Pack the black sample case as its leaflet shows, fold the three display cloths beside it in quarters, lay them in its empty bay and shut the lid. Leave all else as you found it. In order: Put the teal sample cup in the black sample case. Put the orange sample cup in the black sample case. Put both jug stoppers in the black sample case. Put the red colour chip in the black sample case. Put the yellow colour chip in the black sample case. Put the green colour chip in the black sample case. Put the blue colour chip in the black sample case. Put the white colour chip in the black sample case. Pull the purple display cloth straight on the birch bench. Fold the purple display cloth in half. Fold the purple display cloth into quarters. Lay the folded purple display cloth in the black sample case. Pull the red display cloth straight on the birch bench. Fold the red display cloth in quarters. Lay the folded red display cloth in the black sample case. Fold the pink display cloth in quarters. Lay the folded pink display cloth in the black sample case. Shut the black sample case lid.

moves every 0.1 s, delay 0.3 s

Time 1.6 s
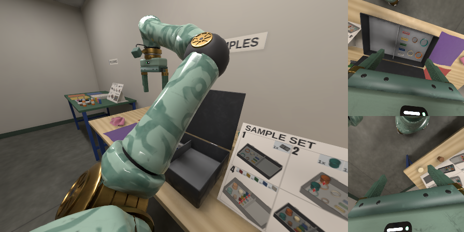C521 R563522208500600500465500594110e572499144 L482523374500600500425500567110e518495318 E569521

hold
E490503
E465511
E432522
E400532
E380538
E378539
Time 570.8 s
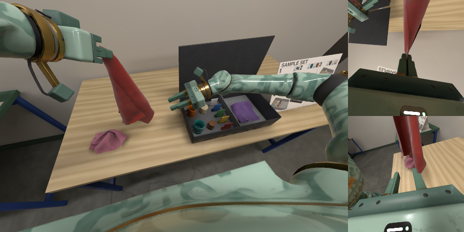C555 R497591328408532480479501598035e608553305 L458541328522557579404500527002e383498251 E486555

hold
hold
hold
hold
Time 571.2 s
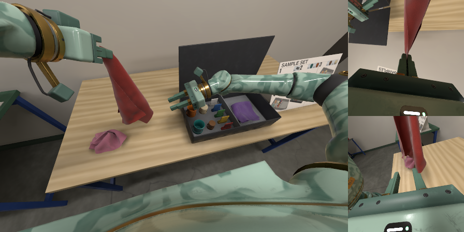C555 R497591328408532480479501598035e608553305 L458541328522557579404500527002e383498251 E486555

hold
hold
hold
hold
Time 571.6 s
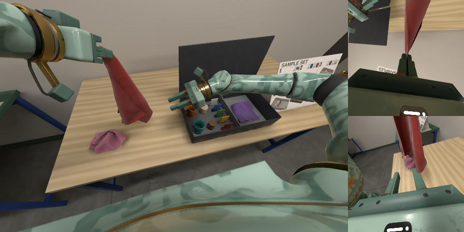C555 R497591328408532480479501598035e608553305 L458541328522557579404500527002e383498251 E486555

hold
hold
hold
hold
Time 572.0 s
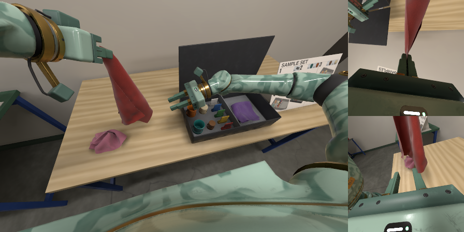C555 R497591328408532480479501598035e608553305 L458541328522557579404500527002e383498251 E486555

hold
hold
hold
hold
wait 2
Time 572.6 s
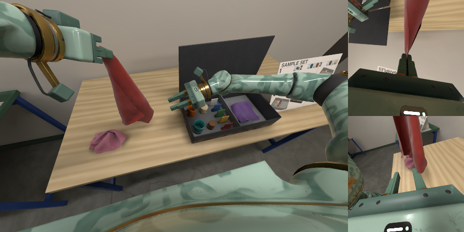C555 R497591328408532480479501598035e608553305 L458541328522557579404500527002e383498251 E486555

hold
hold
hold
hold
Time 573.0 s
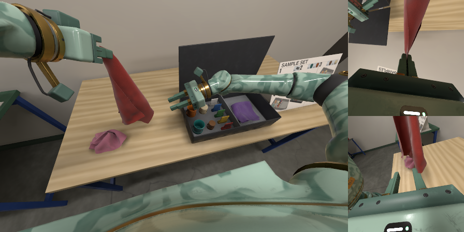C555 R497591328408532480479501598035e608553305 L458541328522557579404500527002e383498251 E486555

hold
hold
R497500498
R492500497
R485500495500500499500
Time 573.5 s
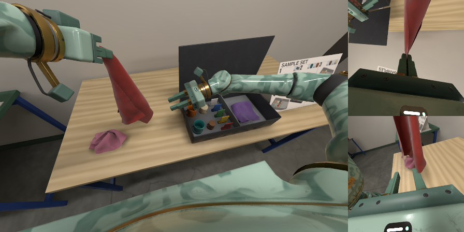C555 R497591328408532480479501598035e608553305 L458541328522557579404500527002e383498251 E486555

R479501493501500498500
R475502491501501498500e483494513
R472502490501501498500
R473502491501500498500
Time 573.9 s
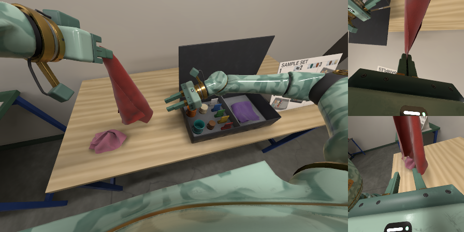C555 R491592326408533480479501598035e604553308 L458541328522557579404500527002e383498251 E486555

R475502492501500498500
R479503494
R482504495
R484505496
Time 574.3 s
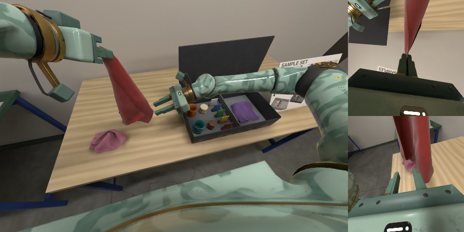C555 R479593322409536480479500598035e595551314 L458541328522557579404500527002e383499251 E486555

R485504496
R485504496
R486505496
R487505496
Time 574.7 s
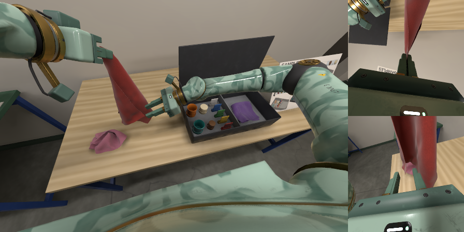C555 R472595321409537480479500598035e588552317 L458541328522557579404500527002e383499251 E486555

R489503497
R492502498
R495501499
hold
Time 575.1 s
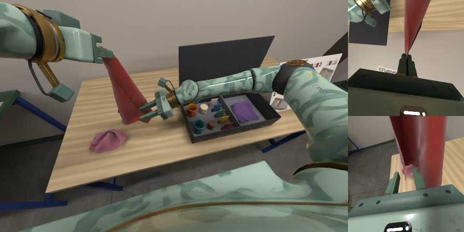C555 R466597319409537481479500598035e583554319 L458541328522557579404500527002e383499251 E486555

hold
hold
R500500499500500499465
hold
hold
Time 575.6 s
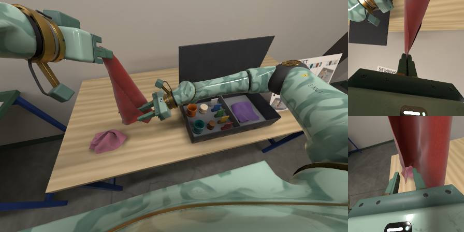C555 R464597319409537481479500598035e582554319 L458541328522557579404500527002e383499251 E486555

R501499500
hold
hold
hold
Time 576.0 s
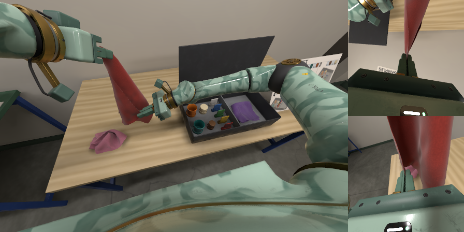C555 R464598319409537481479500598002e582553319 L458541328522557579404500527002e383499251 E486555

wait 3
R502499500 L500500499499498500500
R503499500501500499500 L499501498498496500500
R505498500501500498500 L499501498497495500500
R506497500501500497500 L499502498496493500500
R508497500501500496500 L499502498496491500500
